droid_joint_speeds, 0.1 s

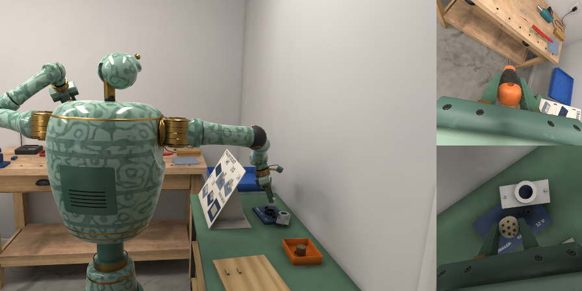R joints 86 69 -115 71 97 -75 -52, 415 -627 91, -5 -35 -94, -99 11 1, 35. L joints 86 71 -36 130 132 -132 130, 403 328 489, 65 -1 -76, 38 -86 33, 33. Torso joints 429. Base. Camera -1172 -480 686, 97 7 -21, 8 -100 4

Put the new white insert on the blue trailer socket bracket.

[-0.13, -0.09, 0.00, -0.12, -0.02, 0.15, -0.04, 0.76, 0.01, -0.01, -0.01, 0.00, 0.00, -0.01, 0.01, 1.00, 0.000, 0.000, 0.000, 0.00]
